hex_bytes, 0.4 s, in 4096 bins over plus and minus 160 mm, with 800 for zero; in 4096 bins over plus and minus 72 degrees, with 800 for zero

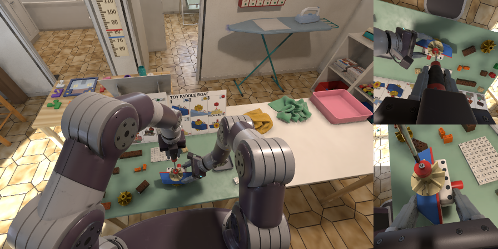R -10 832 370, -67 74 0, -2 -1 100, 69. L -55 622 361, -1 100 1, -98 -1 -19, 30. Base. Camera 901, 0 77 64, 100 0 0

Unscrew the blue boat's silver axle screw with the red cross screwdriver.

8008008008008008005F17FD7F58507FF802812C77800800800
